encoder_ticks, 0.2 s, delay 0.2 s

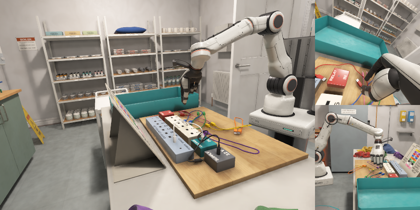R joints 17 18 94 -64 89 95, 561 -291 126, 14 -5 -99, -54 -84 -3, 6, tips 21 46 177, 22 86 178, 9 62 106, -14 57 94, -30 56 84. Torso joints 390. Base. Camera 1209 407 388, -53 -80 -29, -82 57 -6
2236,2253,3119,1325,3065,3132,6,21,46,177,22,86,178,9,62,106,-14,57,94,-30,56,84,390,0,0,2048

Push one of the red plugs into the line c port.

2176,2316,3093,1218,3205,3423,6,21,47,177,22,86,179,9,62,106,-14,57,94,-31,56,83,390,0,0,2048
